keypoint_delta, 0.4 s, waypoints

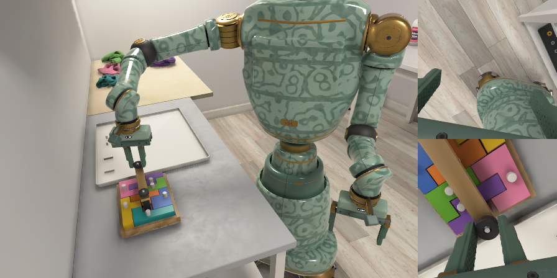R -257 509 749, 0 100 0, -100 0 -1, 27. L 356 664 572, 0 100 0, -89 0 45, 110. Base. Camera 1373, -4 51 86, 100 7 0

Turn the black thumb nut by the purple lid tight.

R501500500477500467520500535 L500501500 B500500500
